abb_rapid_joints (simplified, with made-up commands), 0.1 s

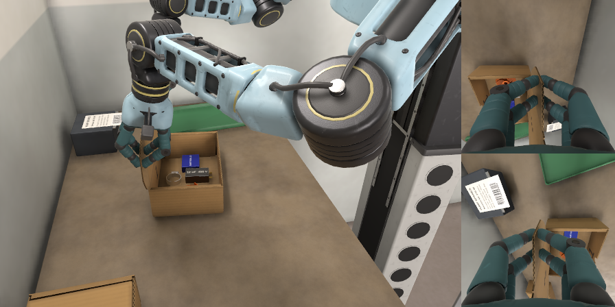R joints 30 31 -38 99 39 -89 -137, 512 -164 183, 23 10 -97, -97 10 -22, 0, tips 19 -8 128, 19 5 128, -19 6 128, -19 -6 129. L joints 43 34 -57 98 46 -83 -126, 512 126 183, 23 -10 -97, 97 8 23, 0, tips 19 8 128, 19 -5 127, -19 -6 128, -19 7 128. Torso joints 818. Base. Camera 393 693 554, -7 -83 -55, -100 8 -1
T_ROB_R: MoveAbsJ [30.1,30.5,-38.4,99.3,38.7,-89.4,-136.8], v10, fine, tool0;
T_ROB_R: g_MoveTo 0.0;
T_ROB_R: Set_thumb [18.6,-7.9,128.2];
T_ROB_R: Set_index [18.6,4.8,128.0];
T_ROB_R: Set_middle [-18.6,6.4,128.1];
T_ROB_R: Set_ring [-18.6,-6.2,128.5];
T_ROB_L: MoveAbsJ [43.2,33.9,-57.2,97.7,46.5,-82.9,-125.7], v10, fine, tool0;
T_ROB_L: g_MoveTo 0.0;
T_ROB_L: Set_thumb [18.6,7.9,127.9];
T_ROB_L: Set_index [18.6,-4.7,127.3];
T_ROB_L: Set_middle [-18.6,-5.7,127.6];
T_ROB_L: Set_ring [-18.6,6.9,127.9];
Set_torso [817.8];
Set_base [0.0,0.0,0.0];

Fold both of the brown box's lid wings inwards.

T_ROB_R: MoveAbsJ [29.4,26.6,-36.6,99.2,35.0,-96.3,-119.2], v200, fine, tool0;
T_ROB_R: g_MoveTo 0.4;
T_ROB_R: Set_thumb [18.6,13.8,115.4];
T_ROB_R: Set_index [18.6,-26.8,104.1];
T_ROB_R: Set_middle [-18.6,-25.4,104.2];
T_ROB_R: Set_ring [-18.6,27.4,102.7];
T_ROB_L: MoveAbsJ [41.7,30.9,-55.2,97.7,44.3,-89.1,-107.4], v150, fine, tool0;
T_ROB_L: Set_thumb [18.6,-13.0,114.9];
T_ROB_L: Set_index [18.6,25.1,104.3];
T_ROB_L: Set_middle [-18.6,24.2,104.6];
T_ROB_L: Set_ring [-18.6,-24.8,103.9];
Set_base [-0.1,0.0,0.0];
